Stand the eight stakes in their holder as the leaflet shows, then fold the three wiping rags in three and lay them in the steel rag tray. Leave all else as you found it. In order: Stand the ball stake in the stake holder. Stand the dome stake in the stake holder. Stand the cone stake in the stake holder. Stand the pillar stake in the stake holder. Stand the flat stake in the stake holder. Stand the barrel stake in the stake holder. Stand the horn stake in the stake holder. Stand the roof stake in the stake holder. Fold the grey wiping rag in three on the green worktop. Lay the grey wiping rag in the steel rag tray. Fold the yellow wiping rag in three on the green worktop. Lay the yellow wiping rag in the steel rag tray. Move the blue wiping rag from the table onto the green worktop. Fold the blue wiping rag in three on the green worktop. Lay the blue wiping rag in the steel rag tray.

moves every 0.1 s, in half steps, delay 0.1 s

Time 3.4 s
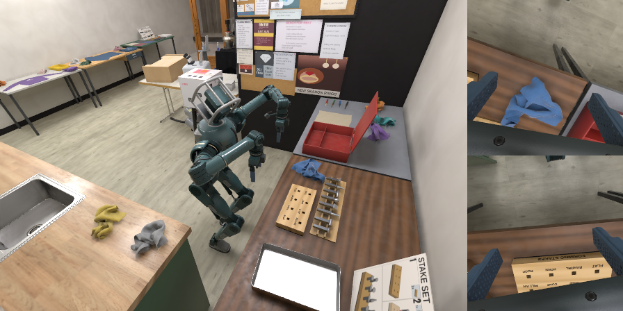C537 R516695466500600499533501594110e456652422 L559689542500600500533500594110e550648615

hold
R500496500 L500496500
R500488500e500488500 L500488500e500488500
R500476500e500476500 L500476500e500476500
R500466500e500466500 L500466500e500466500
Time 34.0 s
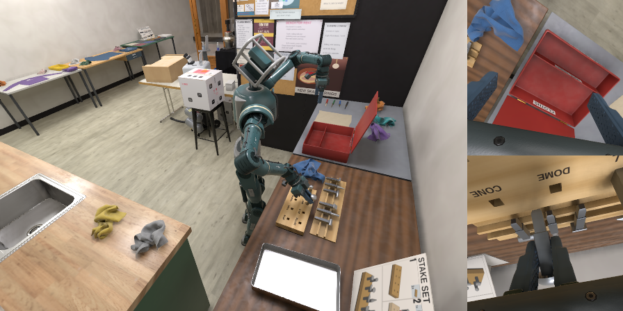C537 R587726444565568466546500589016e505642424 L617644573500600500513500599110e594603643

R497492523488500476500
R498492519488500478500
R498494517489500480500
R499498515489500482500
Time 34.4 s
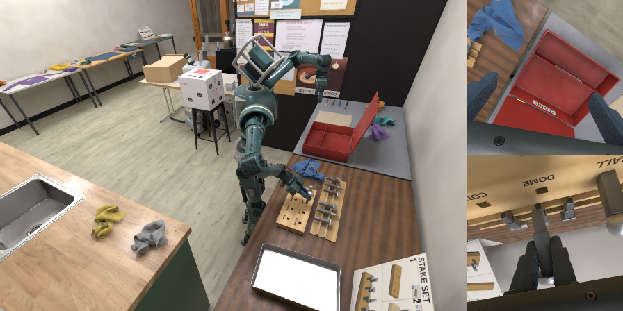C537 R586725448576552461546500589016e511646423 L617644573500600500513500599110e594603643

R500502510493500487500
R498506509496500491500
R499510504496500493500
R499512502497500495500
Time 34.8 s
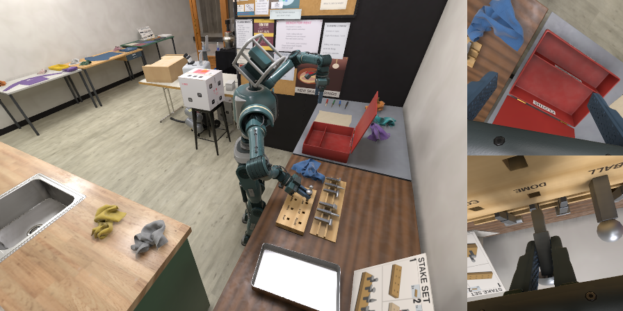C537 R586726450580544459546500589016e516650424 L617644573500600500513500599110e594603643

R500510502
R500508500498500499500
hold
hold
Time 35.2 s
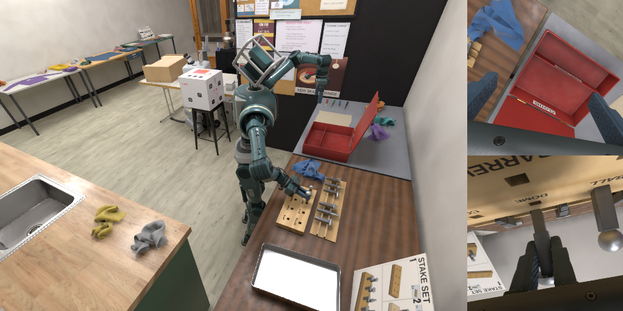C537 R586728451581542459546500589016e518652424 L617644573500600500513500599110e594603643

R500500500
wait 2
R498502500
R498504500502498500500
R500504500
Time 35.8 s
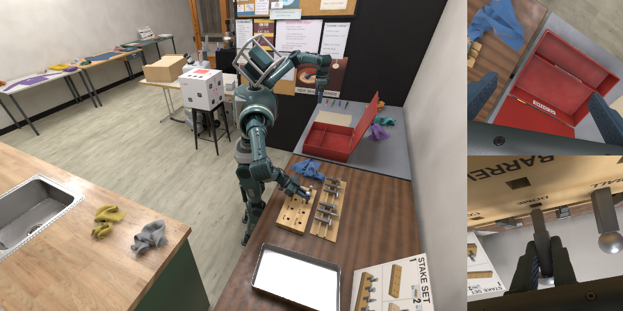C537 R586729451581542459545500589016e518653424 L617644573500600500513500599110e594603643

R500504500
R500506502
R500508502
R500508500
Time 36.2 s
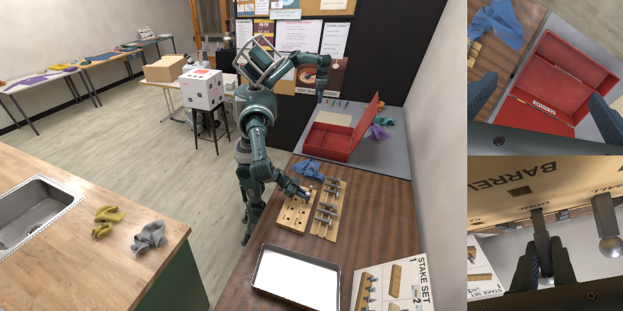C537 R586730451581543460545499589016e519653424 L617644573500600500513500599110e594603643

R500508500
R500508500
R498510500
R498510500
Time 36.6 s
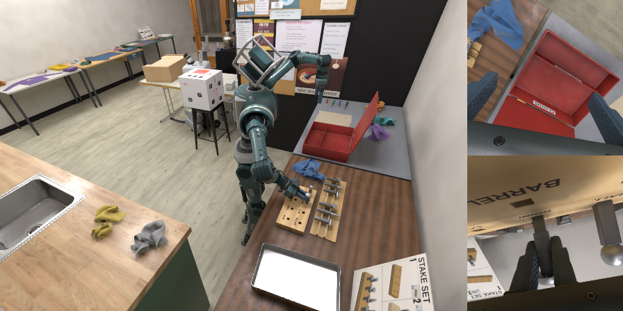C537 R586732451581543460545499589016e520654424 L617644573500600500513500599110e594603643

R500508500
R500508500
R500510500
R500510500
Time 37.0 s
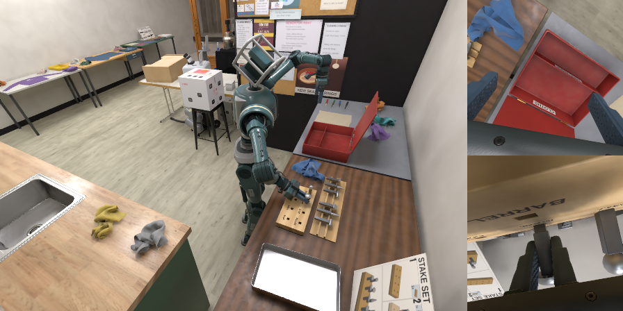C537 R586735451581543460545499589016e522656424 L617644573500600500513500599110e594603643

R500508500
R500506500
hold
hold
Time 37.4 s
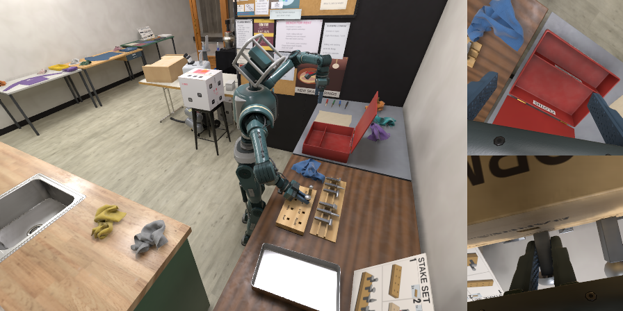C537 R586736451581542460545499589016e522657425 L617644573500600500513500599110e594603643

R500502500500500500522
hold
hold
hold
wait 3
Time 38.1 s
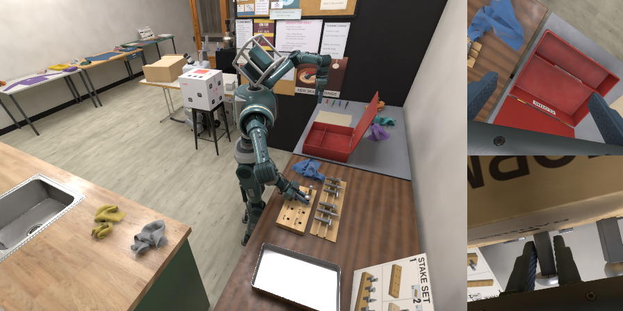C537 R586736451581542460545499589026e523657425 L617644573500600500513500599110e594603643

hold
hold
hold
R495498503499500502500
R489494507
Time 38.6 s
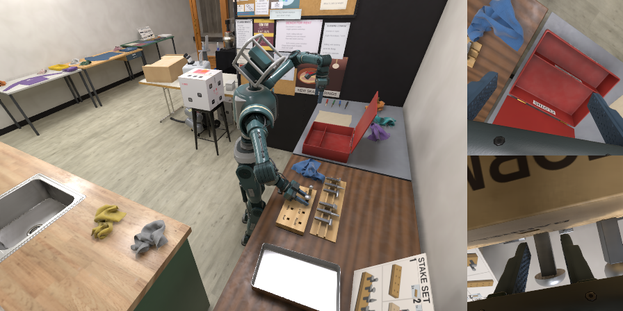C537 R585736451581543460545500589038e523657425 L617644573500600500513500599110e594603643

R483494508501502504500
R481494507503502505500
R477494506504500507500
R474496504504500509500
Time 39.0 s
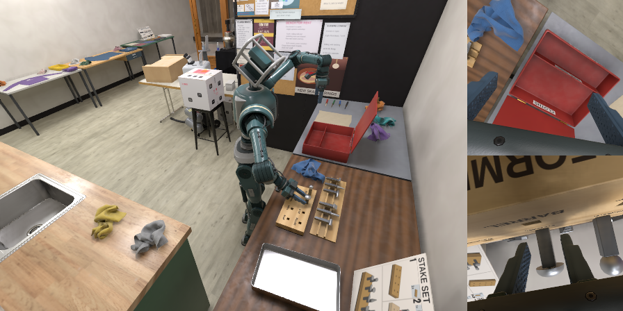C537 R581735452579547460545500589038e520655424 L617644573500600500513500599110e594603643

R472496505507500511500
R469498501509500512500
R467498500510500516500
R465498498509500518500
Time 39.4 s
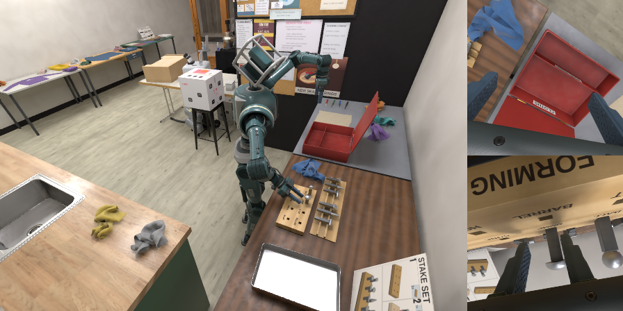C537 R575734453574555462546500589038e515651424 L617644573500600500513500599110e594603643

R471494493512500522500
R480490486512500524500
R487486482512500526500
R493482481515500527500e440458515
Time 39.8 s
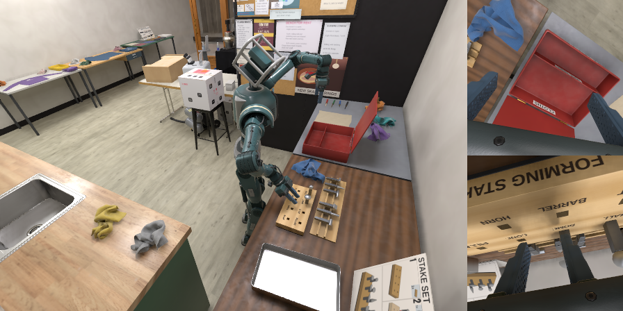C537 R569733450563570467546501589038e505642424 L617644573500600500513500599110e594603643

R495480481515500527500
R495478481515500527500
R493480481515500527500
R495482481515500527500
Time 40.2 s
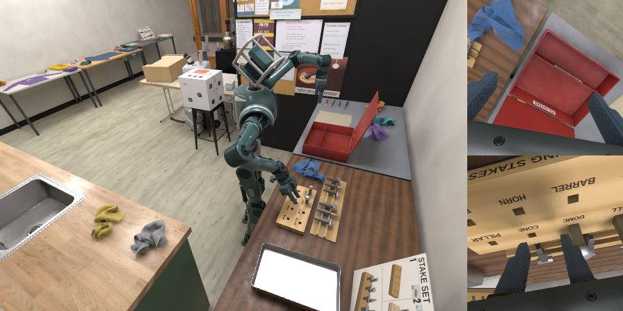C537 R569728446547585476545501589038e494634427 L617644573500600500513500599110e594603643

R504482483515500527500
R516480488514500525500
R530482495512500522500
R539484501511500520500
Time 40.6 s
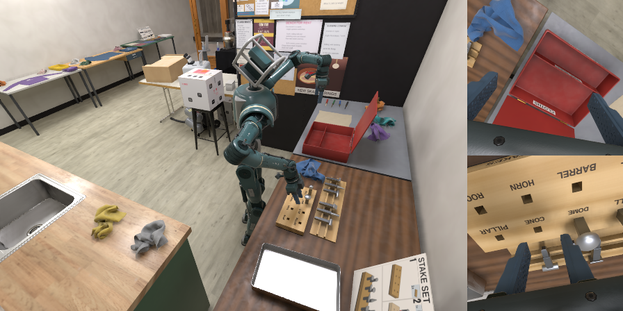C537 R572723442528595486545500589038e496632427 L617644573500600500513500599110e594603643

R546484503511500520500
R548484505511500520500
R548492513511500518500
R547500524508500517500
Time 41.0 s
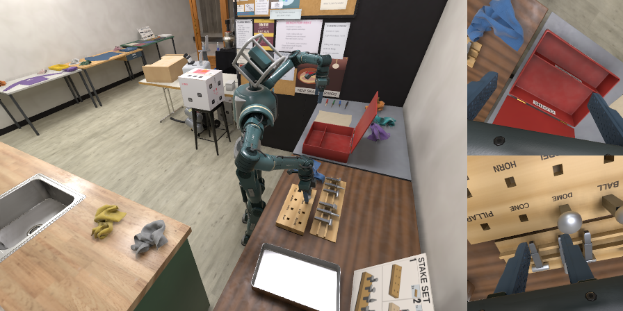C537 R581720443515599493545500589038e504637424 L617644573500600500513500599110e594603643

R545508532508500517500
R546512536508500515500
R546512538508500515500
R546512538508500515500
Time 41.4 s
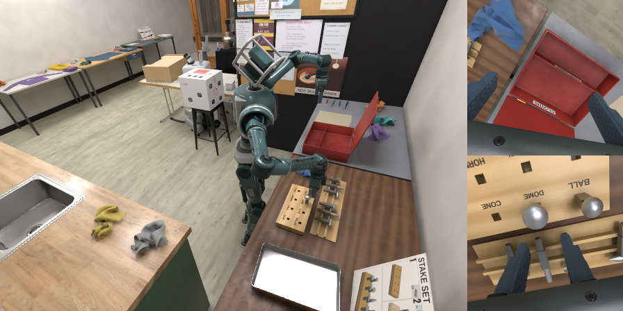C537 R592721451503600499545500589038e520647423 L617644573500600500513500599110e594603643

R546514538508500515500
R547514540507500513500
R547512540507500513500
R544512539508500515500e572522526
